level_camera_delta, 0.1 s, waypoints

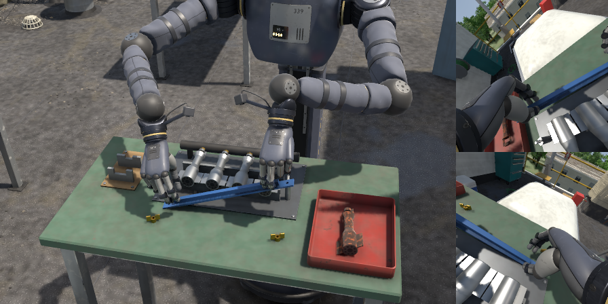R -162 859 1045, 30 95 -5, -15 0 -99, 31, tips 15 24 125, 24 70 125, 6 70 125, -10 40 66, -21 39 59. L 72 804 1009, 0 100 0, 24 0 97, 7, tips 15 -34 125, 24 -57 126, 6 -56 124, -10 -43 56, -22 -42 51. Base. Camera 908, -2 58 82, 100 3 0

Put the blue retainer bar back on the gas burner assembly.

R501503500500500500499t500503500i500498500m500498500r500500499l500500500 L500499500500500500493t500482494i498511496m500504499r500501501l500500500 B500500500
